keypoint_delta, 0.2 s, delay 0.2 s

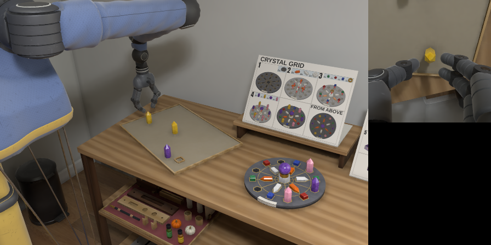R -242 879 1773, 1 100 -1, -84 0 -54, 36, tips 0 -30 177, 15 29 178, -15 28 178. Base. Camera 981, -3 48 87, 100 7 0

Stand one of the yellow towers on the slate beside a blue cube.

R500528498502499504496499497t500500500i500500500m500500500 B500500500
